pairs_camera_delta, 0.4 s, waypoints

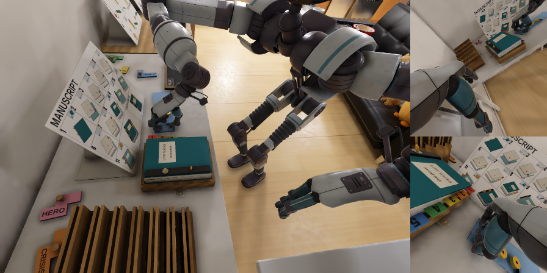R -165 -37 803, -15 65 75, -92 18 -34, 13, tips 24 35 133, 26 82 135, 8 54 93. L 260 171 482, -9 63 77, 99 -4 14, 119, tips 22 14 152, 30 -130 154, 6 -130 154. Base. Camera 614, 8 -63 -77

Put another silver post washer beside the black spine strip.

R: position x=+0 y=+1 z=+1 rotation rx=+0.0 ry=-0.1 rz=-0.1 grip=-2 thumb thumb_x=+0 thumb_y=+3 thumb_z=+0 index index_x=+1 index_y=-3 index_z=+1 middle middle_x=+0 middle_y=+0 middle_z=-1 | L: rotation rx=+0.0 ry=+0.0 rz=-0.1 | base forward=+0 left=+0 turn_left=+0.0
